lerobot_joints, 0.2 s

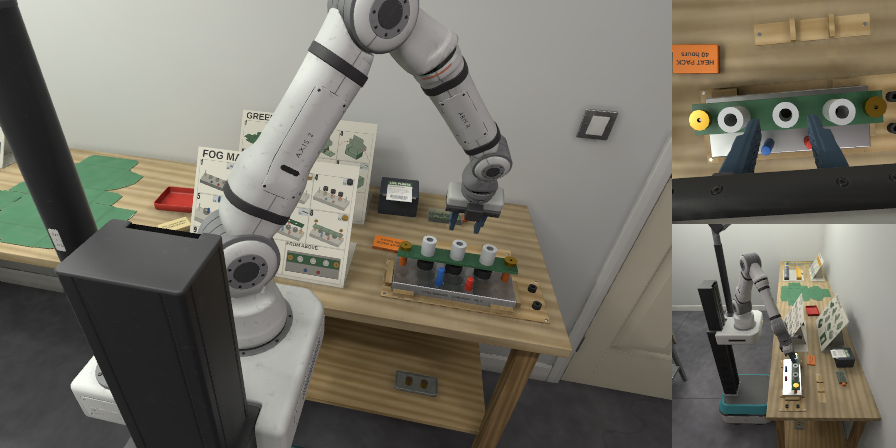R joints 55 26 113 32 33 -81, 410 -393 184, 34 0 -94, 0 -100 0, 44. Torso joints 588. Base. Camera -433 -248 734, 81 15 -57, 20 -98 3
{"j1.pos": 55.2, "j2.pos": 26.2, "j3.pos": 113.4, "j4.pos": 31.6, "j5.pos": 32.8, "j6.pos": -81.0, "grip.pos": 40, "t1.pos": 587.9, "forward.pos": 0.0, "left.pos": 0.0, "turn_left.pos": 0.0}

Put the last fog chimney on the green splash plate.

{"j1.pos": 53.5, "j2.pos": 24.1, "j3.pos": 110.0, "j4.pos": 13.1, "j5.pos": 40.2, "j6.pos": -63.2, "grip.pos": 73, "t1.pos": 587.8, "forward.pos": 0.1, "left.pos": 0.0, "turn_left.pos": 0.0}
